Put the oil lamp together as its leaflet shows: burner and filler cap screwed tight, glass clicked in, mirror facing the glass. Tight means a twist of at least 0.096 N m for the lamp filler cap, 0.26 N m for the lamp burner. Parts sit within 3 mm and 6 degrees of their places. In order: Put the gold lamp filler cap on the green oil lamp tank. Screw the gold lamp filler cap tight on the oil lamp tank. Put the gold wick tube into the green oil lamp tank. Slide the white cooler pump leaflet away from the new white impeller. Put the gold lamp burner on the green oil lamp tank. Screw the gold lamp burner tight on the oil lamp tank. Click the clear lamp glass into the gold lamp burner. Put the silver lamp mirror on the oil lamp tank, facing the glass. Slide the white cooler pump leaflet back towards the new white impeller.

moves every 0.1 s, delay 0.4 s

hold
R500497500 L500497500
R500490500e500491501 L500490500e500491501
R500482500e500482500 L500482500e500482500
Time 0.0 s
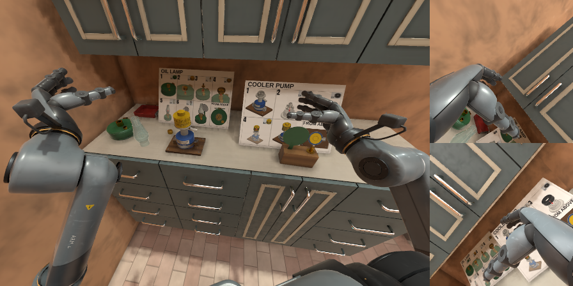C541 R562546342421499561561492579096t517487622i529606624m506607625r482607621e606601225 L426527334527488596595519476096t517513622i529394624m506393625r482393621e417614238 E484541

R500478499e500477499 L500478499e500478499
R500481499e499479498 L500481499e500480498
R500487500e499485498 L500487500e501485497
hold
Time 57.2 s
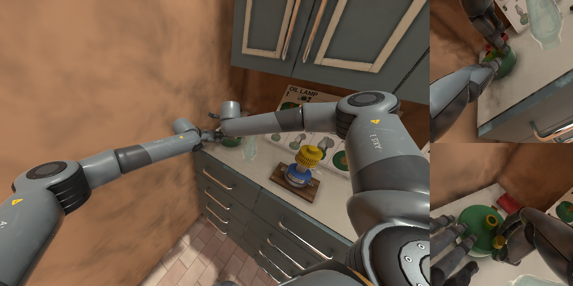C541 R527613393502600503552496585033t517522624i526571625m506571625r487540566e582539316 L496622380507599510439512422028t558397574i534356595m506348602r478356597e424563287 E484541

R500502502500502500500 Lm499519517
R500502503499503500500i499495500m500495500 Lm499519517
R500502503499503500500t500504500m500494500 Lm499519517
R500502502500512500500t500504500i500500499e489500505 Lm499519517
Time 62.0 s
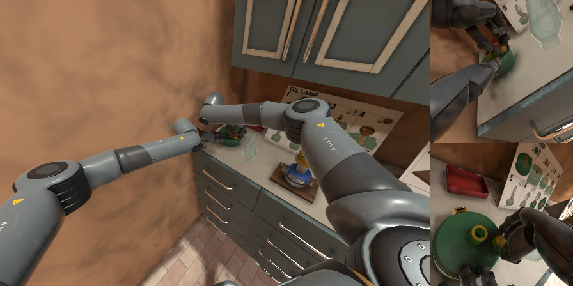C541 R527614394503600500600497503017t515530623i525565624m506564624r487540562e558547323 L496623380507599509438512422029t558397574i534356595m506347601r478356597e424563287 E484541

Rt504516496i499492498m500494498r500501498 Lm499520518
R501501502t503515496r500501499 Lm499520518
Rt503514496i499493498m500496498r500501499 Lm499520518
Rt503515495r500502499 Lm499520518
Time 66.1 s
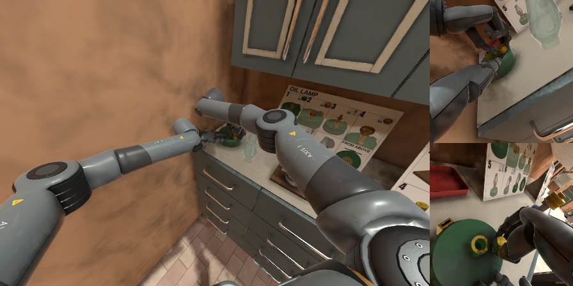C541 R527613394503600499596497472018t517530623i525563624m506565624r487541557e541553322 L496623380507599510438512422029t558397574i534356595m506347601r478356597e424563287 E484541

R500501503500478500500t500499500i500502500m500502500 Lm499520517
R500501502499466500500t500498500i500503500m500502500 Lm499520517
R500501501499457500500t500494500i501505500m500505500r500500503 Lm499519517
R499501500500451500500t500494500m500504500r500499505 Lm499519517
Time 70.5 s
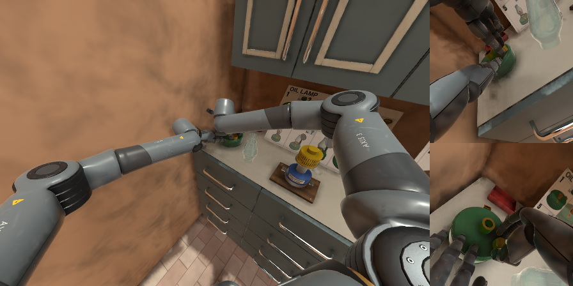C541 R527613394503600503563496577032t517522623i526571625m506572625r487540564e576540319 L496623380507599509438512422029t558397574i534356595m506347601r478356597e424563287 E484541

Lm499519517
Lm499519517
Lm499519517
R499502502499501500500t500505500i500495500m500494500 Lm499519517
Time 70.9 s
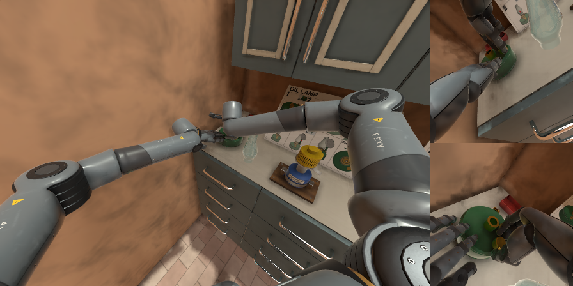C541 R527613394502600504547496588032t517522623i526571625m506571625r487540566e583538316 L496623380507599509439512422029t558397574i534356595m506347601r478356597e424563287 E484541

R499502502499502500500 Lm499519517
R500502502500503500500i500495500m500494500 Lm499519517
R500502502500503500500t500504500i500495500m500495500 Lm499519517
R500502502500512500500t500504500m500500499 Lm499519517
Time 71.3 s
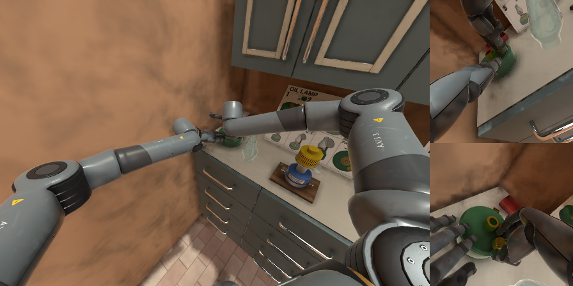C541 R527613394502600504547496588032t517522623i526571625m506571625r487540566e583538316 L496623380507599510439512422029t558397574i534356595m506347601r478356597e424563287 E484541

R500502502500529500500t500505499i500497499m500496498 Lm499519517
R499502503499540500500t502520494i499491497m500489495r500501498 Lm499519517
R499502503499544500500t504530488i499486494m500484493r500500497e459511513 Lm499519517
R500502503500545500500t504532487i499485495m500483493 Lm499519517
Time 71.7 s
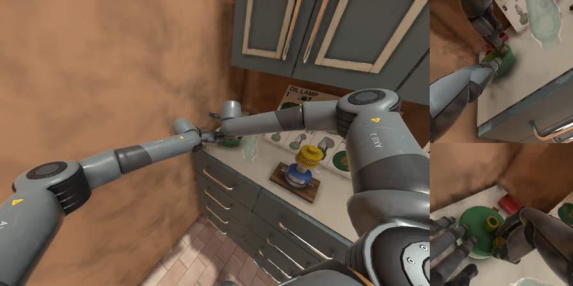C541 R527613394502600503552496586022t517527624i525564625m506565625r487540566e582538316 L496623380507599510439512422029t558397574i534356595m506347601r478356597e424563287 E484541

R501502503500545500500t504530488m500484493r500500497 Lm499519517
R501501503500542500500t504529488r500500497 Lm499519517
R501501503500538500500t504528489i499486495m500485494 Lm499519517
R501502502500534500500t503524491i499488496m500486495r500500497 Lm499519517
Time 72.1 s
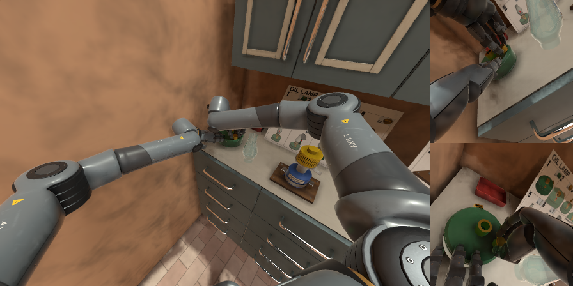C541 R527613394503600502590497543018t517530623i525563624m506565624r487540564e570542321 L496623380507599510439512422029t558397574i534356595m506347601r478356597e424563287 E484541

R500502502499521500500t503522492i499489496m500487495 Lm499519517
Rt503521493i499490497m500488496r500501497 Lm499519517
R500502502500501499500t503519494i499491497m500489496 Lm499519517
Rt503518494 Lm499519517
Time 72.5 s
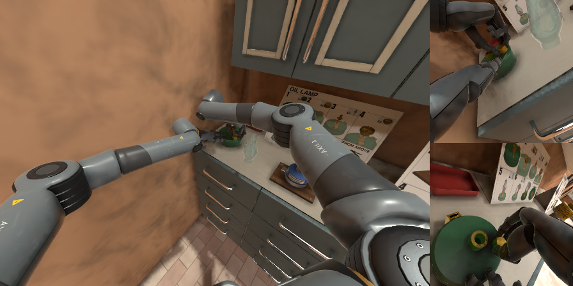C541 R527613394503600500599497485017t517530623i525563624m506565624r487540561e551549323 L496623380507599510439512422029t558397574i534356595m506347601r478356597e424563287 E484541

Rt502513496i500494498m500492497r500501499 Lm499519517
Rt501509498i500496499m500494498 Lm499519517
R500502502500499501500t500504499i500498499m500498499 Lm499519517
R500502502500497501500t499500500i500501500m500501500r500499501 Lm499519517
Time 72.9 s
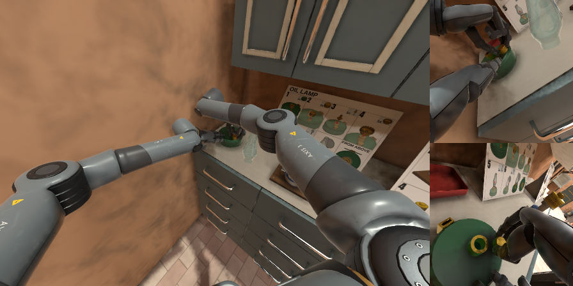C541 R527613394504600499596496472018t517529623i525563624m506564625r487541558e541553322 L496623380507599510439512422029t558397574i534356595m506347601r478356597e424563287 E484541

R500502502500492500500t500499500m500501500e513490503 Lm499519516
R500502502500485500500t500499500i500501500m500502500 Lm499519516
R499501502500473500500t500498500i500502500m500502500 Lm499519516
R499501502499462500500t500495500i500505500m500505500r500500501 Lm499519516
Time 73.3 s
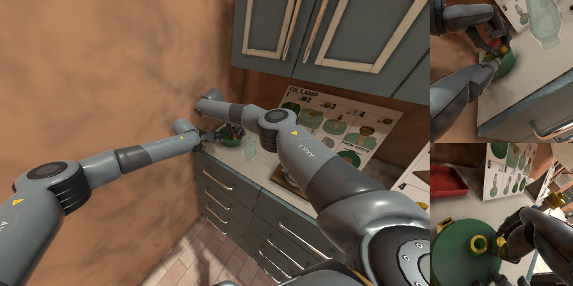C541 R527613394503600499596497473020t517528623i525564624m506565625r487542557e542553322 L496623380507599509439512422029t558397574i534356595m506347601r478356597e424563287 E484541

R499501501499454500500i501505500m500505500r500499504 Lm499519517
R499502500500449500500m500503500r500499506 Lm499519517
R499502500500446500500r500499506e553484486 Lm499520517
R500502500500446500500r500500504 Lm499519517
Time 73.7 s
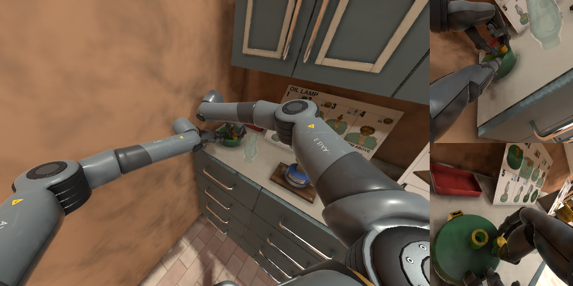C541 R527613394504600501600496504024t517526623i525567624m506568625r487541558e552547323 L496622380507599509439512422028t558397574i534356595m506347601r478356597e424563287 E484541

R500501500500458500500r500501503e538489484 Lm499519517
R501502500500479500500 Lm499519517
Rr500500501 Lm499519517
R499503503 Lm499519517
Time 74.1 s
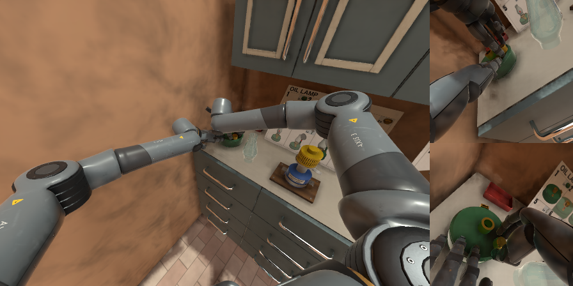C541 R526613394503600503570496571032t517522623i526571624m506572625r487540564e573541320 L496623380507599509439512422029t558397574i534356595m506347601r478356597e424563287 E484541

Lm499519517
Rt500505500i500495500m500494499 Lm499519517
R501502502499501500500i499491500 Lm499519517
R501502503499502500500i500496500 Lm499519517
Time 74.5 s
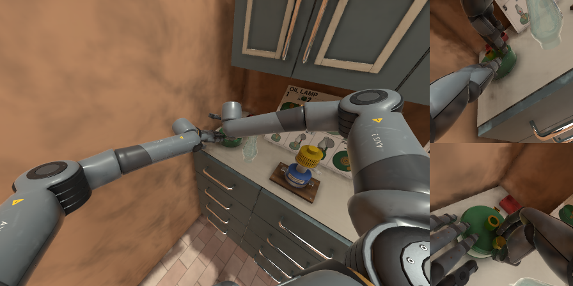C541 R526613393502600504547496588033t517522623i526571624m506572625r487540566e583538316 L496623380507599509439512422029t558397574i534356595m506347601r478356597e424563287 E484541

R500501503500503500500t500504500i500495500m500501500 Lm499519517
R500502502500513500500i500501500m500501500 Lm499519517
R500502502500529501500t500504500 Lm499519517
R500502503500540501500t501510497i500494498m500494498r500500499e464507514 Lm499519517
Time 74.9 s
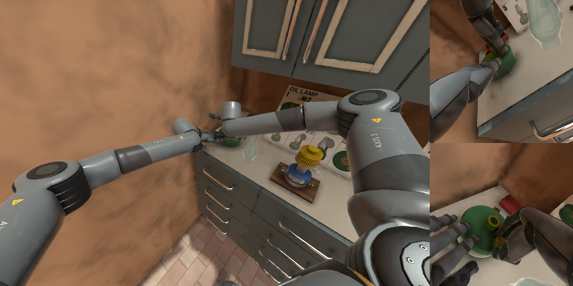C541 R526613393502600503548496588024t517526623i525566625m506567624r487540566e583538316 L496623380507599509439512422029t558397574i534356595m506347601r478356597e424563287 E484541

R500502504499544500500t502522492i499487496m500488496r500500497 Lm499519517
R500501504499545499500t504534485i498480493m500483493 Lm499519517
R501501503500545499500t505535484i498481493m500483493r500500497 Lm499519517
R501501502500542500500t506535484i498480493m500482493r500500497 Lm499519517
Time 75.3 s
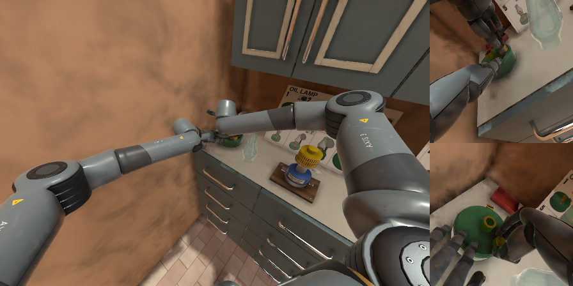C541 R526613394502600503571497570022t517528624i525566625m506568624r487540566e578540318 L496623380507599509439512422029t558397574i534356595m506347601r478356597e424563287 E484541

R501501502500538500500t506534485i498481493m500483493r500500497 Lm499519516
R501501502500534500500t505531487i499483494m500484494r500500497 Lm499519516
R501501501500521500500t505528489i499485495m500486494r500500497 Lm499519516
R500501501500508500500t504525490i499486495m500487495 Lm499518516
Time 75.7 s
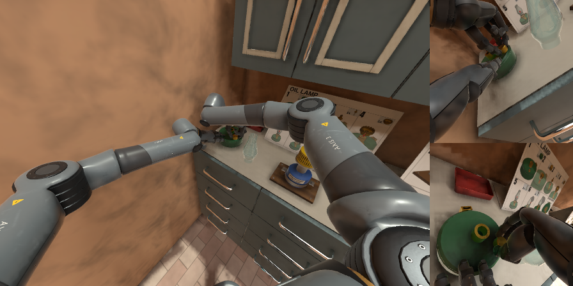C541 R527613394503600501599497512017t516531623i525563624m506566624r487540563e560546323 L496623380507599510438512422029t558397574i534356595m506347601r478356597e424563287 E484541

Rt504522492i499488496m500489496r500501498 Lm499519517
Rt503521493 Lm499519517
Rt503516495i499491497m500492497 Lm499518517
R501501502500498500500t501506498i500496499m500497499 Lm499518516
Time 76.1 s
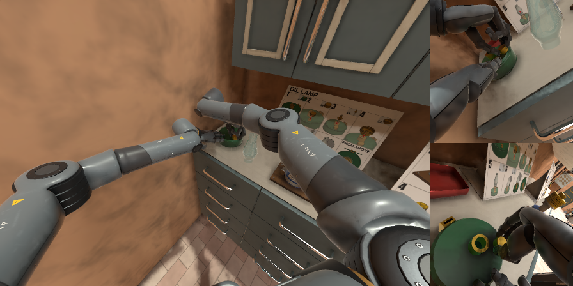C541 R527613394503600499596497472017t516530623i525563624m506565624r487540559e543552322 L496623380507599510438512422028t558397574i534356595m506348601r478356597e424563287 E484541

R501501502499497500500t499500500i500501500m500501500r500499501 Lm499518516
R500501503499492500500t499499500i500501500e509492501 Lm499519516
R499501503500485499500t500499500i500502500m500502500 Lm499519516
R500501502500473500500t500499500i500502500m500502500 Lm499518516
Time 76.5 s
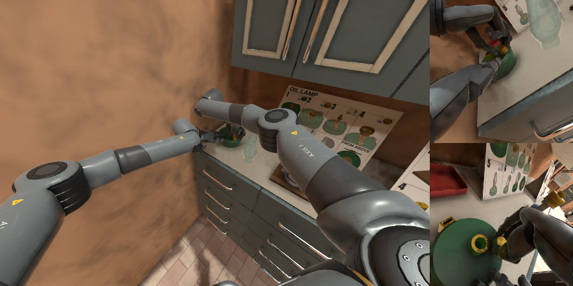C541 R527613394503600499596497472018t517530623i525563625m506565624r487541558e542553322 L496623380507599510439512422029t558397574i534356595m506347602r478356597e424563287 E484541

R500501502500462500500t500495500i501505500m500505500r500500501 Lm499518516
R500501501500454500500t500495500m500506500r500500504 Lm499518516
R499502500500448500500i500504500m500503500r500500505e552481491 Lm499518516
R499502500499446500500m500499500r500500505 Lm499518516
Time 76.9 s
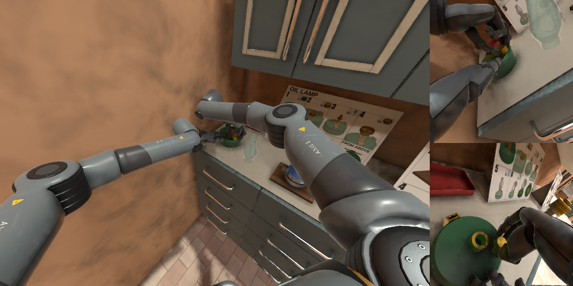C541 R527613394504600500599496489023t517527623i525566625m506568624r487540559e547550323 L496623380507599510439512422029t558397574i534356595m506347601r478356597e424563287 E484541

R500502500499446500500m500498500r500500504e549486483 Lm499518517
R500502500500458500500r500500503 Lm499518517
R500501501500479501500 Lm499518517
R500502502 Lm499518516
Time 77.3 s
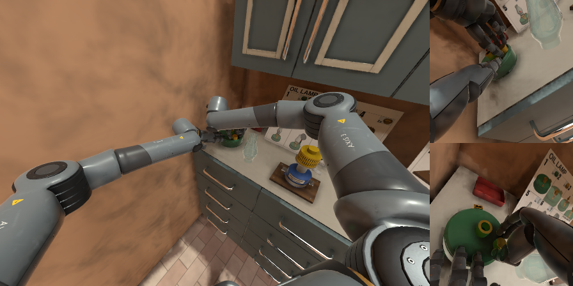C541 R526613394503600502583496556032t517523623i526571625m506573624r487540563e568542321 L496622380507599510439512422029t558397574i534356595m506347601r478356597e424563287 E484541

Lm499518516
R500502503500500500500 Lm499518516
Lm499517515
Lm499517515
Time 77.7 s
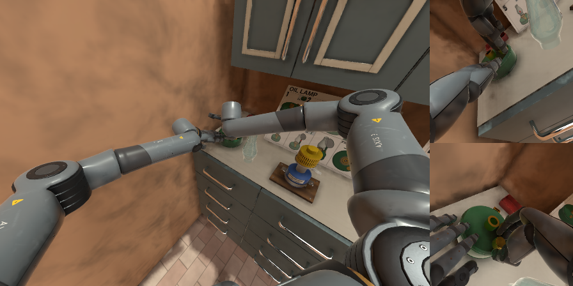C541 R526613393502600503547496588032t517522623i526571625m506571624r487540566e582538316 L496623380507599510439512422029t558397574i534356595m506347602r478356597e424563287 E484541

R500502502 Lm499518515
Rt500502500i500497500m500497500 Lm499518516
R500502502499501500500t500508500i499495500m500492500 Lm499518516
R500502501499502500500t500510500i499495500m500490500 Lm499518516
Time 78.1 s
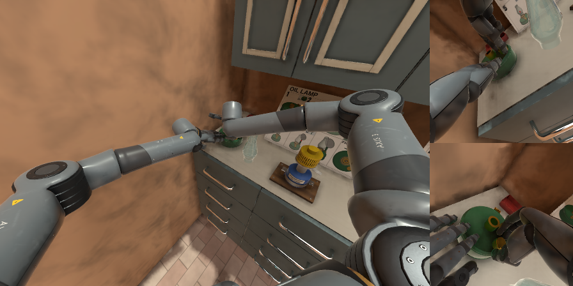C541 R526613393502600504547496588032t517522623i526571625m506571624r487540566e583538316 L496623380507599510439512422029t558397574i534356595m506347602r478356597e424563287 E484541

R500502501500503500500t500504500i499494500m500495500 Lm499518516
R500502502500506500500t500497500i499494500m500501500 Lm499518516
R500502502500517500500t501507498i500496499m500495498 Lm499518516
R500502502500527500500t502523493i499491497m500488495r500501498e476503510 Lm499518516
R499502502499527500500t504535486i499486494m500483492r500500497 Lm499518516
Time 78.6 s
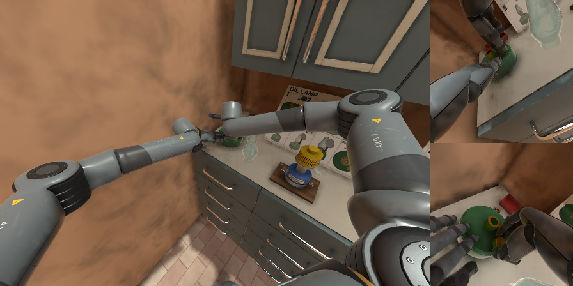C541 R526613393502600503548497587022t517527624i525567625m506566625r487540566e583538316 L496623380507599509439512422029t558397574i534356595m506347601r478356597e424563287 E484541

R500502502499522500500t505538483i499483493m500480491 Lm499518516
R501502502500518500500t505536483r500500497 Lm499518516
R501502502500518500500t505533486i499485495m500482492r500500497 Lm499518516
R501502502500518500500t504526490i499489496m500485494 Lm499518516
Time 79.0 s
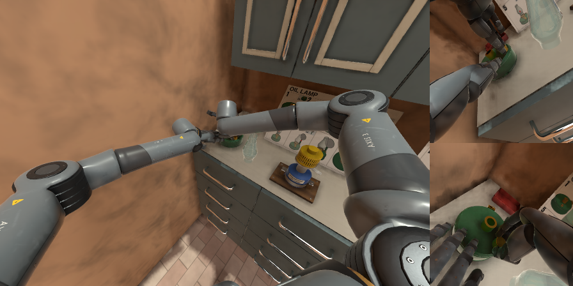C541 R526613393502600503567496574019t517528623i525564625m506565625r487540566e577539318 L496623380507599509439512422029t558397574i534356595m506347601r478356597e424563287 E484541

R501502502500517500500t503522493i499490497m500487495r500500497 Lm499518517
R501502502499517500500t503521493i499491497m500488495 Lm499518517
R501502502499518500500t502520493i499492497r500501497 Lm499518517
R500502502500518500500t502519494m500489496e481505503 Lm499518517
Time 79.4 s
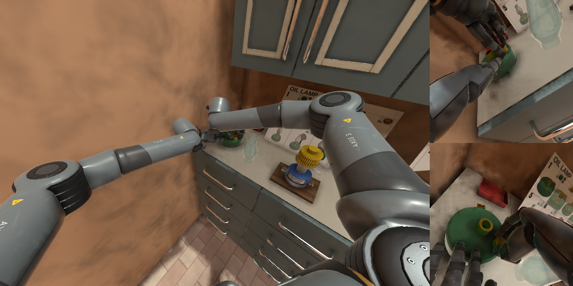C541 R526613393503600502586497551017t516530623i525563624m506565625r487540562e570542321 L496623380507599509439512422029t558397574i534356595m506347601r478356597e424563287 E484541

R500502502500517500500r500501498 Lm499518516
R501502502500517500500t503522493i499490497m500487495r500501499 Lm499518516
R501502502500518500500r500501499 Lm499518516
R501502503500518500500t503523492r500501499 Lm499518516
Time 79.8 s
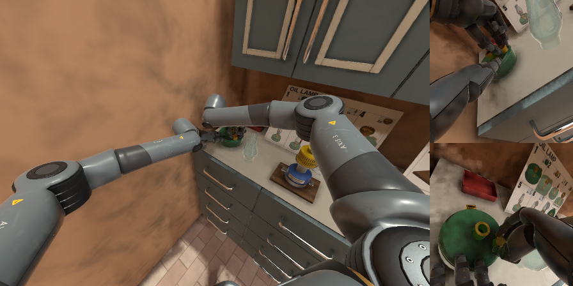C541 R527613393503600501596497526018t517529623i525564624m506565625r487541559e562545322 L496623380507599509438512422029t558397574i534356595m506347601r478356597e424563287 E484541

R501502503499516500500t502523492 Lm499518516
R501502502500512500500 Lm499518516
R501502502500508500500 Lm499518516
R501502502500506500500t502522492 Lm499518516
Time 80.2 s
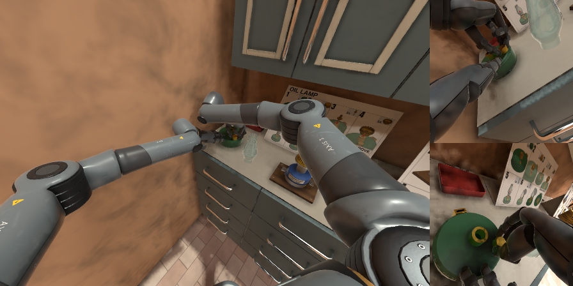C541 R527613394503600500600497500018t517529623i525563624m506564625r487542557e554548323 L496623380507599510439512422029t558397574i534356595m506347601r478356597e424563287 E484541

R501502502500506500500 Lm499518516
R501502502500506500500 Lm499518516
R501502502499506500500 Lm499518516
Rt503526491i499490497m500486494 Lm499518516
